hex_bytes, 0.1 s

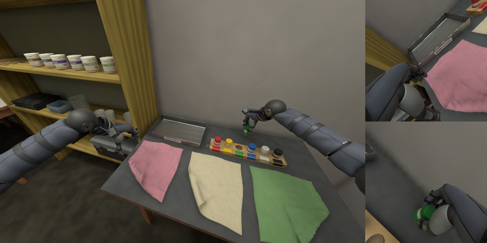R 366 439 537, 0 100 1, 8 -1 100, 27, tips 15 26 124, 21 66 125, 4 69 125, -13 62 121, -28 65 109. L -246 410 394, 0 100 1, -45 1 -89, 79, tips 15 1 125, 21 -94 126, 4 -94 125, -12 -95 122, -28 -95 107. Base. Camera 533, 0 58 81, 100 0 0

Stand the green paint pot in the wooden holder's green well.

8AA7038118047FC7EAE188038118008008008008047F48018008008008017EC80A8008008008008008002CA800800800800800800800800800800800800800800800800800800
